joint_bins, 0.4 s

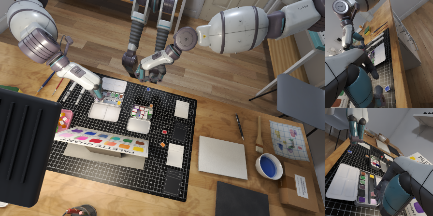R joints 58 41 -40 110 77 -62 -35, 633 -66 47, 5 20 -98, 25 95 21, 0, tips 30 54 100, 26 60 154, 8 54 93. L joints 121 61 -126 138 28 -36 34, 501 123 60, 23 6 -97, -39 92 -4, 9, tips 24 -37 133, 26 -79 135, 9 -54 93. Torso joints 422. Base. Camera 948 177 654, -49 5 -87, -21 96 17

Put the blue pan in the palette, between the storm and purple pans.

127 127 127 125 127 130 125 0 128 128 128 128 128 128 128 128 128 112 125 132 120 114 131 132 20 128 128 128 128 128 128 128 128 128 128 128 128 128
